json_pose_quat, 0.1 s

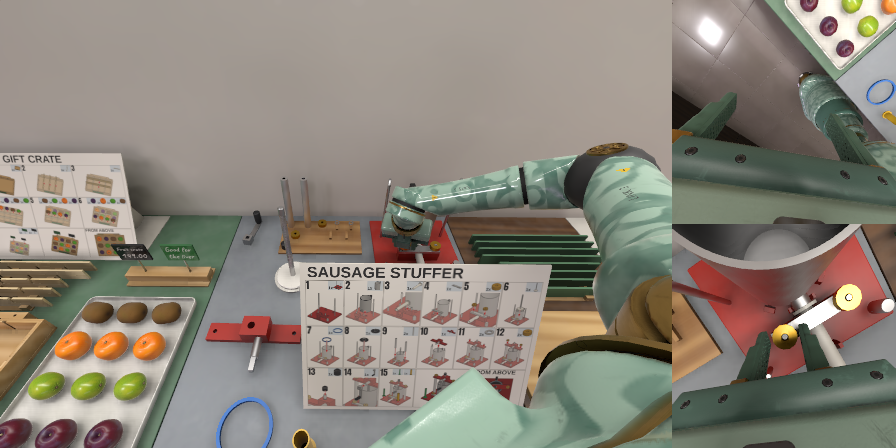R 453 -449 78, 19 -32 -93, -75 -66 8, 36. L 300 442 343, 1 0 -100, 0 -100 0, 110. Base. Camera 116 -41 625, 63 -36 -69, -49 -87 0
{"right": {"position": [0.453, -0.449, 0.078], "rotation": [0.112, 0.897, -0.399, 0.155], "gripper": 0.036}, "left": {"position": [0.300, 0.442, 0.343], "rotation": [0.002, 1.000, 0.000, 0.003], "gripper": 0.110}, "base": [0.000, 0.000, 0.000]}

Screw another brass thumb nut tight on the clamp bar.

{"right": {"position": [0.452, -0.449, 0.077], "rotation": [0.090, 0.956, -0.255, 0.114]}, "left": {"position": [0.301, 0.443, 0.342]}}
